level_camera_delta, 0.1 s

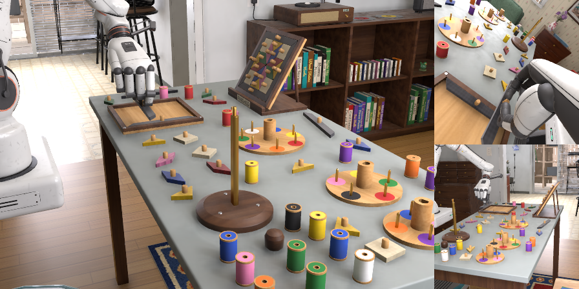R -209 414 1326, 4 100 -5, 45 -6 -89, 0, tips 25 51 154, 26 79 157, 9 63 89, -14 60 80, -31 60 72. Base. Camera 1246, -1 37 93, 100 1 0

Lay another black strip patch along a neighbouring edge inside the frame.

R462501541501500502501t501505498i501494497m500500500r500500500l501499501
